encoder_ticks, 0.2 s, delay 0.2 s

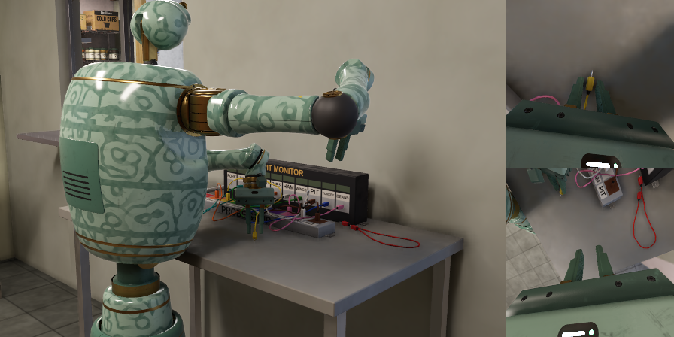R joints 97 87 -75 119 146 -111 -8, 373 -366 1086, 5 29 -96, 98 -20 -1, 23. L joints 60 -1 -80 88 99 -105 -20, 335 -117 846, -21 -21 -96, -69 72 -1, 23. Torso joints 331. Base. Camera -809 -1220 1311, 71 69 -18, 70 -72 0
3156,3037,1190,3398,3706,784,1958,23,2733,2039,1141,3047,3171,852,1818,23,331,0,0,2048

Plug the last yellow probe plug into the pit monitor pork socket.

3156,3037,1190,3398,3706,784,1958,23,2726,2039,1138,3039,3162,858,1810,23,331,0,0,2048
